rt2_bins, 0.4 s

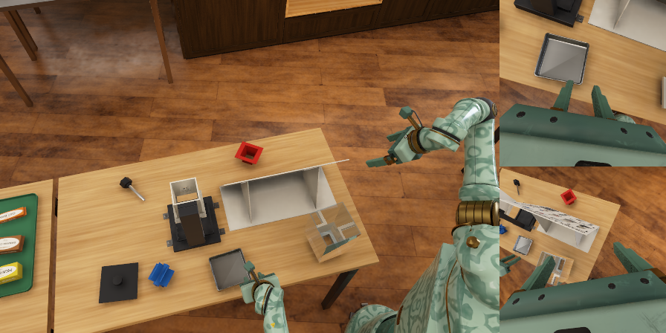R 389 -316 1202, 55 -15 -82, -27 -96 -1, 110. L 611 90 889, 40 -41 -82, -73 -69 -1, 36. Base. Camera 475 438 2109, 22 -50 -84, -91 -41 1

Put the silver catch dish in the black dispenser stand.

0 128 128 128 128 128 128 0 129 126 124 128 128 127 172 128 128 128
